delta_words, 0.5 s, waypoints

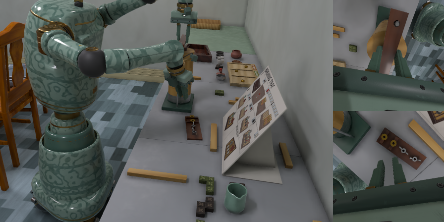R 87 469 1112, 26 92 28, 73 0 -68, 18. L 85 297 1332, 0 100 1, -99 0 15, 27. Base. Camera 618, 2 44 90, 100 -4 0

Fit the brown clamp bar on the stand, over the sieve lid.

R right 0 L right 1 down 13 away 1 tipaway 0 close 26 B500500500
